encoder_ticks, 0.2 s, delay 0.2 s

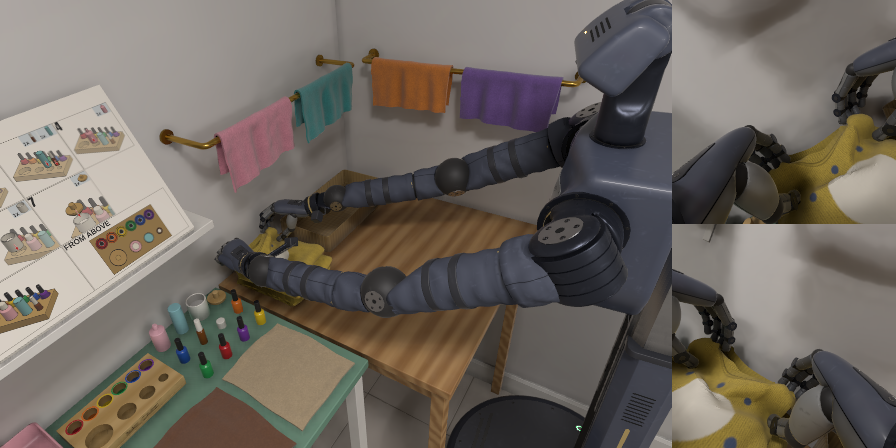R joints 60 -2 -47 27 33 -11 18, 823 -13 80, 46 30 -83, 84 14 52, 35, tips 15 21 124, 21 72 124, 4 71 125, -12 69 121, -28 71 109. L joints 57 3 -16 25 71 -23 -49, 830 121 76, 45 -33 -83, -83 19 -52, 34, tips 15 -22 124, 21 -72 125, 4 -70 125, -13 -69 121, -28 -71 109. Torso joints 707. Base. Camera 95 819 858, 43 -70 -58, -88 -47 -8
2730,2027,1512,2354,2425,1927,2255,35,15,21,124,21,72,124,4,71,125,-12,69,121,-28,71,109,2701,2081,1866,2333,2854,1791,1491,34,15,-22,124,21,-72,125,4,-70,125,-13,-69,121,-28,-71,109,707,0,0,2048

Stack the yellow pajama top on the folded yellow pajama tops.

2725,2045,1493,2400,2349,1913,2349,10,16,44,119,21,64,123,4,66,123,-12,68,121,-28,68,109,2691,2090,1848,2374,2812,1785,1558,16,16,-39,121,21,-66,124,4,-67,124,-13,-67,121,-28,-68,109,707,0,0,2048
